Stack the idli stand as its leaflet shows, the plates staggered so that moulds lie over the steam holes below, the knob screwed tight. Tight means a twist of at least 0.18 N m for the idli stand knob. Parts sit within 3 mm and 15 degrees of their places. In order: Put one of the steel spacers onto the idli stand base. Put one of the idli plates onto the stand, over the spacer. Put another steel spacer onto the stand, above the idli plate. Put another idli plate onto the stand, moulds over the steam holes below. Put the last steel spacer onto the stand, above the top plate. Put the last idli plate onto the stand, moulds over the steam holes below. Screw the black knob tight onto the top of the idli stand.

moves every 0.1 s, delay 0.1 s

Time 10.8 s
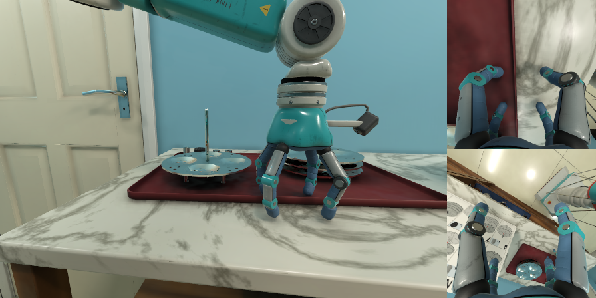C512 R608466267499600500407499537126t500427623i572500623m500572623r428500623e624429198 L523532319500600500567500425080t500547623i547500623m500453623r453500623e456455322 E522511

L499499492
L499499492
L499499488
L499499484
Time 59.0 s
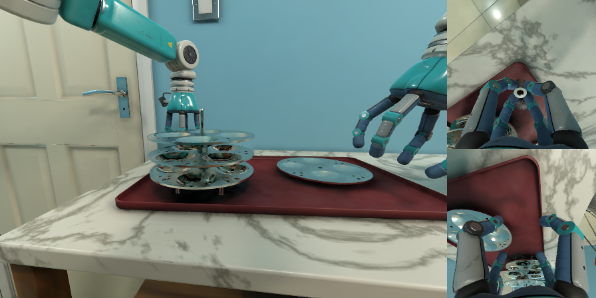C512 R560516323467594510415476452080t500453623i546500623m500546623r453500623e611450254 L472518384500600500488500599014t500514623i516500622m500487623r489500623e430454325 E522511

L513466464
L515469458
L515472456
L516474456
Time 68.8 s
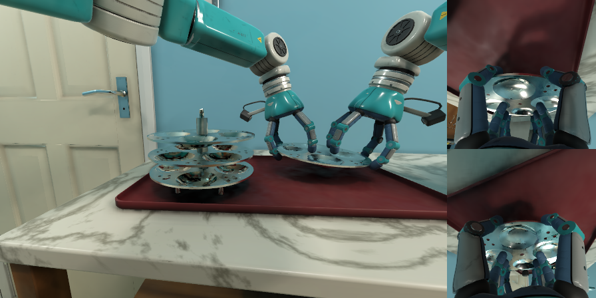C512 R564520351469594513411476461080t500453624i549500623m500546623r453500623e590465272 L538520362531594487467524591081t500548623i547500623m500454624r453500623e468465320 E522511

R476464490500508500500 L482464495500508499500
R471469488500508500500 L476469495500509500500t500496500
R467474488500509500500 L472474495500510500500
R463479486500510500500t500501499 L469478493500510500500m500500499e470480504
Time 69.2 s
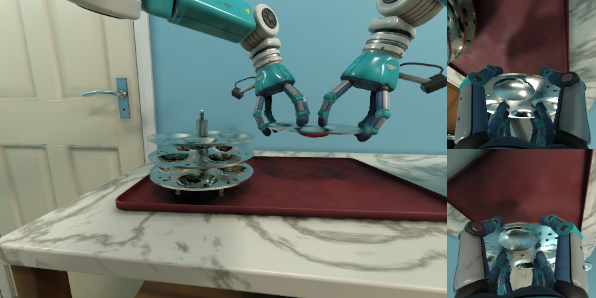C512 R555507347471594517407476471079t500454624i546500624m500546623r453500623e591453269 L531507360530594484476524594080t500546623i547500623m500453624r453500623e461457321 E522511

R461483486500509500500 L466482492500509500500e466481503
R460486487500508500500i495500499 L465485492500508500500t500497500e464484502
R459486487500507500500 L464486492500508500500
R459487486500507500500r501500501 L464487491500507500500
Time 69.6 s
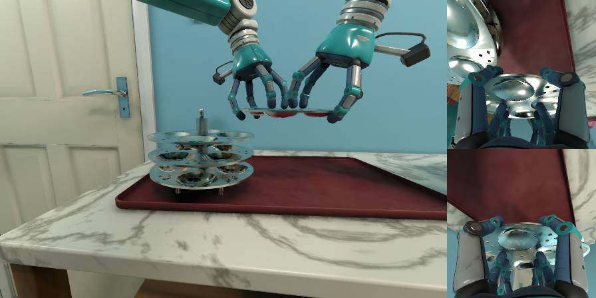C512 R539499342473594521404476483079t500454623i545500624m500546623r453500623e587444267 L517500358527594480489524596080t500546623i547500623m500453623r453500623e446449323 E522511

R460487486500507501500t500500501i497500499 L464486491500507500500t500498500
R460488487499507500500t500499500 L465487491500507500500m500501501
R461488488499507500500i498500500 L465487492500508500500
R460488488500507500500 L464487492500508500500
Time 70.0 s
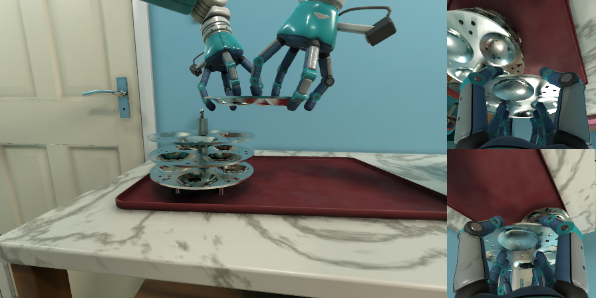C512 R522495337475594523403476493080t500454623i545500623m500546623r453500624e578437266 L502495355525594477498524597080t500546623i547500623m500453623r453500623e431445322 E522511

R460487487500507500500i498500500r501500500 L465487492500507500500t500498500
R461489487500508500500i498500500 L466489492500507500500
R466498489500508500500 L471497493500508500500
R474507491500507500500 L478506495500507500500m500502500
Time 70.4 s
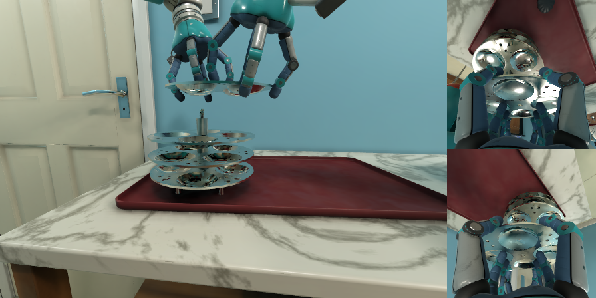C512 R505490332478594526403476503080t500453623i546500623m500546623r453500624e566432265 L487491351523594474509524597080t500546623i547500623m500453623r453500623e419443320 E522511

R485511494499505500500i498500500 L489511497500505500500t500499500
R494510497500503501500r501500499 L497511499501503500500
R499507498i499500500 L500507499501502501500
R500502499 L500502499
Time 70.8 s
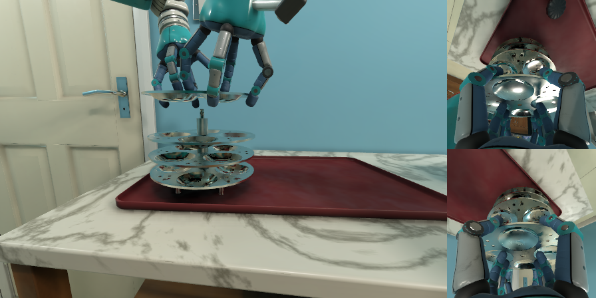C512 R497494329480594528404476511080t500453623i546500623m500546623r454500623e559431264 L481495350521594472517524596079t500546623i547500623m500454623r453500623e414445319 E522511

hold
hold
R500499499r499500500 Lm500500499
Lt500499500m500499500
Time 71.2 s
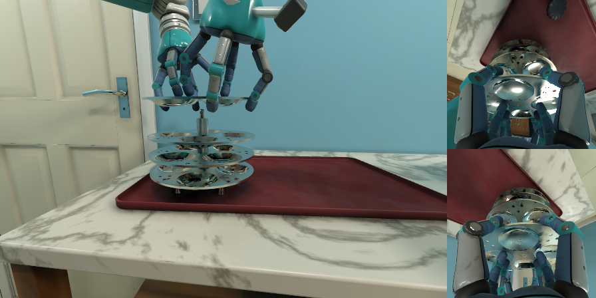C512 R497495329479594528404475511080t500453623i546500623m500546623r454500623e560431265 L481496350520594473517524595079t500546623i547500623m500454623r453500623e414445320 E522511

hold
hold
R501501499500501500500 L501501499
R502503499i499500500 L503504499500501499500
R502505499 L503505499t500500499
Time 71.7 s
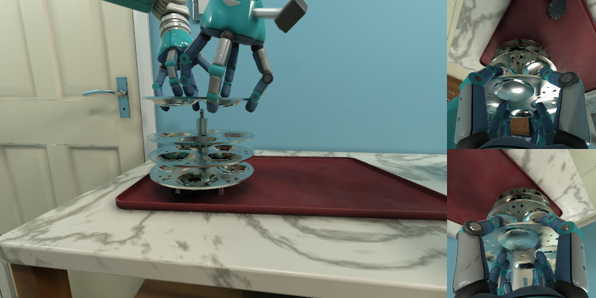C512 R498496329479594528404475511080t500453623i546500623m500546623r453500623e560432265 L481496350520594473517524596080t500546623i547500623m500453623r453500623e414445320 E522511

R501505499 L501505499
R500506498 L500506499
R499506498i500500501 L499506499
R499505499 L500505499
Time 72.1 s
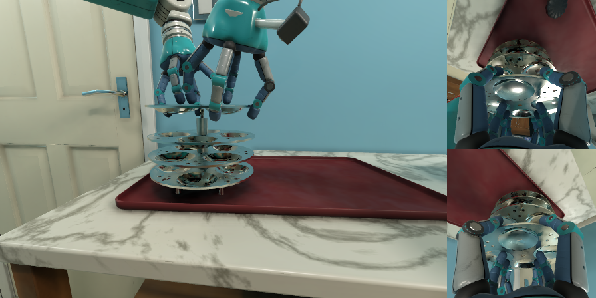C512 R498499329479594528404475512080t500453623i546500623m500546623r453500623e560432265 L482499350520594472518524595080t500547622i547500623m500453623r453500623e415447320 E522511

R500504500 L500504499t500499501
R500502499 L500502499
hold
hold
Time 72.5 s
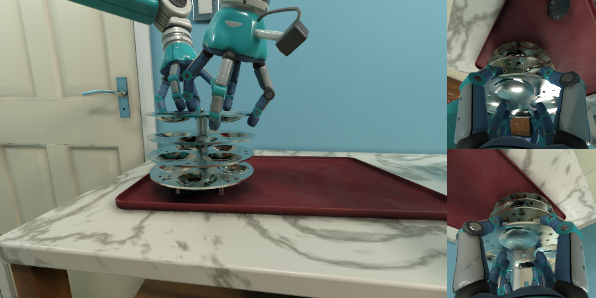C512 R498501329479594528404475512080t500453623i548500624m500546623r453500623e560433266 L482501350520594472518524595080t500547623i547500623m500453623r453500623e414447321 E522511

Ri498500499
R500499499t500498500i500500499m500502500r498500500 L499499499t500502500i502500500m500498500r498500500
R500502499501500501500 L499502500499500499500
R500505498502500502500e501496497 L498505501497500498500t500502500
R502503496502500501500i501500499e502494496 L497504503
